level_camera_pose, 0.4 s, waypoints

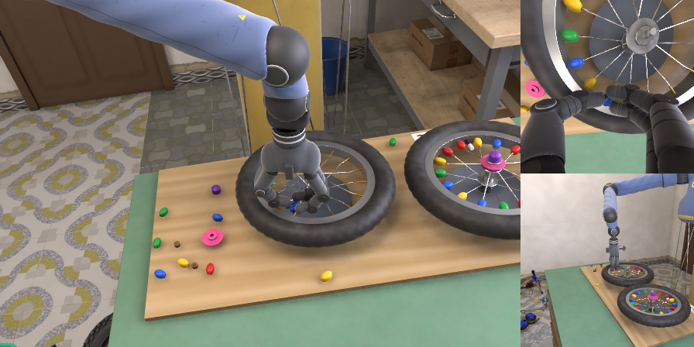R -9 694 660, -2 100 1, 99 2 -10, 3, tips 0 -15 159, 15 7 158, -15 14 161. Camera 789, -8 67 74, 99 11 0
R498674415498600501599502490003t500500500i500500500m500500500

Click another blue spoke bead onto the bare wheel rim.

R498676415498600501599503490000t500504498m500492496
